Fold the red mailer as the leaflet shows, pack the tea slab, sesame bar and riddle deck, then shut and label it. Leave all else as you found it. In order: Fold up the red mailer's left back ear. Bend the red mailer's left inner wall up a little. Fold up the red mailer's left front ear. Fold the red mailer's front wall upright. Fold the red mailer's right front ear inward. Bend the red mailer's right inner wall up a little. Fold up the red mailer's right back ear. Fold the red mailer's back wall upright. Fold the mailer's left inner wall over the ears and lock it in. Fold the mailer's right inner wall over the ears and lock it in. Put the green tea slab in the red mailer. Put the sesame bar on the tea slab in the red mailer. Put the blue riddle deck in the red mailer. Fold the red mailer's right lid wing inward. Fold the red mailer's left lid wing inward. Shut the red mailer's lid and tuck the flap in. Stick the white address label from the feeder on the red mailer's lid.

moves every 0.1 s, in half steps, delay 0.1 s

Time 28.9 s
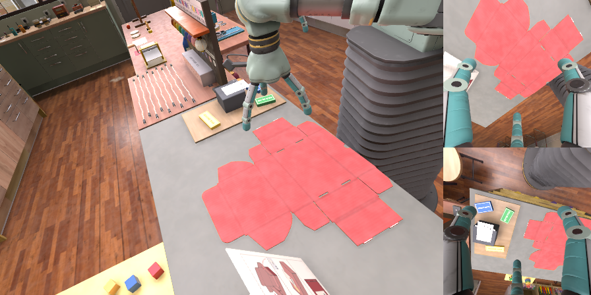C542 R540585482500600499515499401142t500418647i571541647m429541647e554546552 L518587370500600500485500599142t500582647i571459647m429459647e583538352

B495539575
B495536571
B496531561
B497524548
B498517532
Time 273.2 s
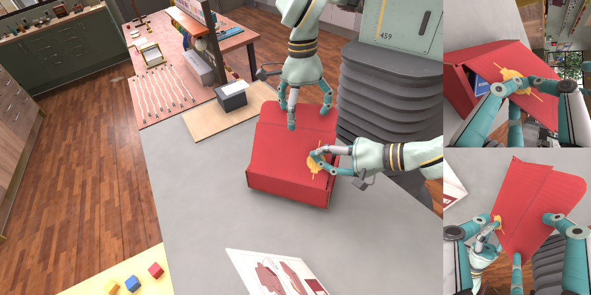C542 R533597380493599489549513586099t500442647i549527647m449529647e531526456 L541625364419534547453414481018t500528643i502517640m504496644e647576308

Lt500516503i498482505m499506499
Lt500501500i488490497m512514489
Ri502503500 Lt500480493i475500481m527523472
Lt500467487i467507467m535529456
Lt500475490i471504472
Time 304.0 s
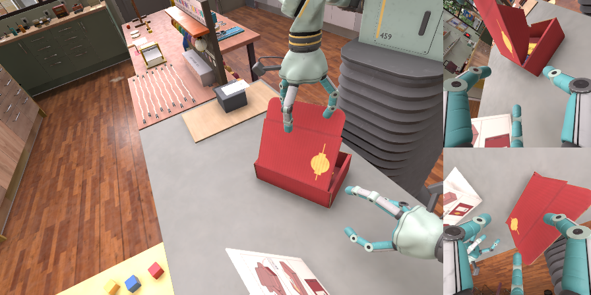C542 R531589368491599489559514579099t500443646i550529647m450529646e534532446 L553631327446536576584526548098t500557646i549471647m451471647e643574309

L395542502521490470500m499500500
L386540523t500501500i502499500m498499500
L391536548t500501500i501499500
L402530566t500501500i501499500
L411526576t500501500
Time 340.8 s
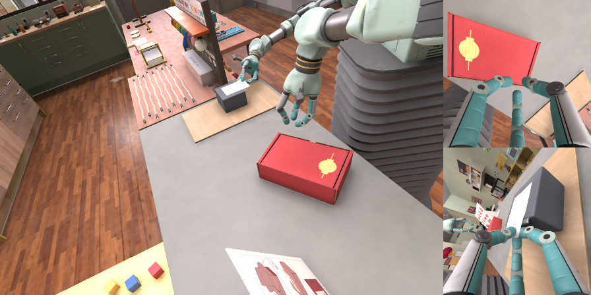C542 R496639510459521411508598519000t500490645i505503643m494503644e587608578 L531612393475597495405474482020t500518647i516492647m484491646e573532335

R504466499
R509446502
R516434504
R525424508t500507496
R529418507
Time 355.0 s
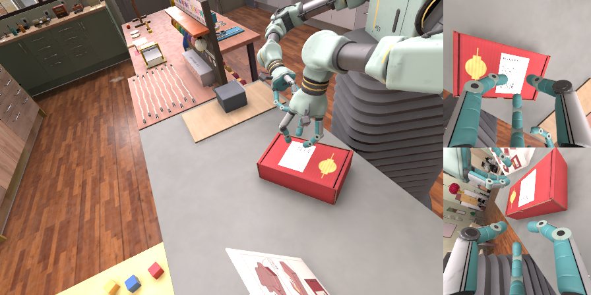C542 R539625429521538410491593537040t500472646i524514646m476514646e552597548 L532619379474597496405474483039t500527647i524486647m476486647e579547324

L510460431
hold
hold
hold
hold
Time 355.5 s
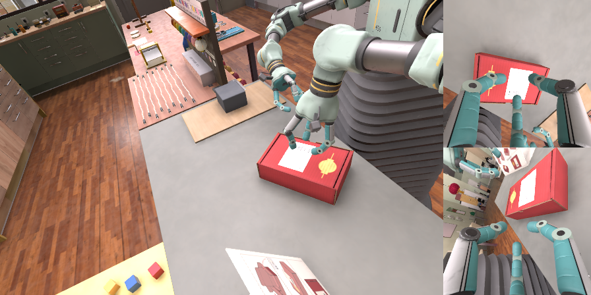C542 R539625429521538410491593537040t500472646i524514646m476514646e552597548 L534614368474597496405474483045t500531647i526485647m474485647e592548316

hold
hold
hold
hold
hold
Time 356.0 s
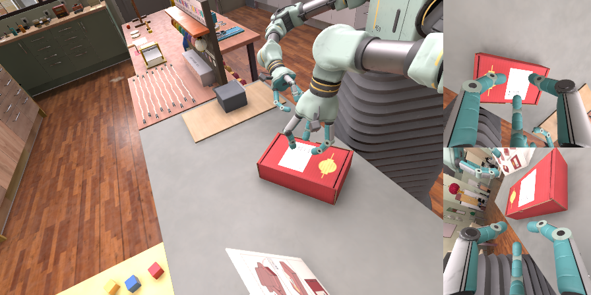C542 R539625429521538410491593537040t500472646i524514646m476514646e552597548 L534614368474597496405474483045t500531647i526485647m474485647e592548316

hold
hold
hold
hold
hold
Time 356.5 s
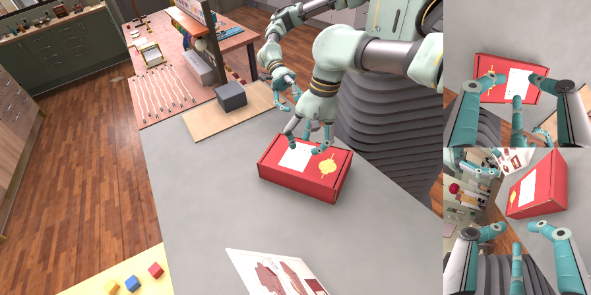C542 R539625429521538410491593537040t500472646i524514646m476514646e552597548 L533614368474597495405474483045t500531647i526485647m474485647e592548316

done
